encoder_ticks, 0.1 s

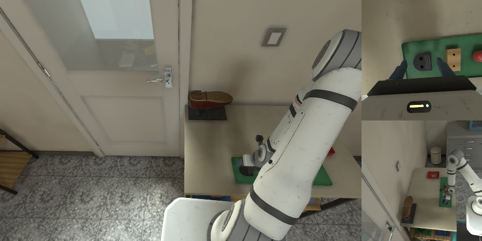R joints 28 41 144 -24 -20 -7, 382 -138 57, 27 1 -96, 5 -100 0, 79. Torso joints 594. Base. Head 5 50. Camera 0 156 820, 64 5 -77, 8 -100 0
2372,2510,3688,1770,1820,1967,79,594,0,0,2048,2101,2622

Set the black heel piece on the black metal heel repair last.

2379,2564,3674,1786,1785,1934,79,594,0,0,2048,2101,2620
